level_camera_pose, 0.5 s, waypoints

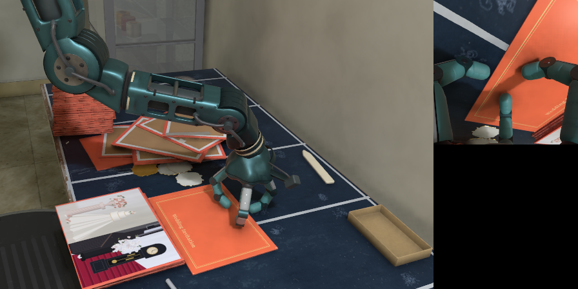R 77 570 750, -11 99 -5, -89 -12 -43, 45, tips 0 -31 136, 27 15 136, -27 16 136. Camera 972, 3 48 88, 100 -6 0
R519643438489599495411488457045t500500500i500500500m500500500

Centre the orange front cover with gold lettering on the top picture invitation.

R516642436489599495411488457046m500500499
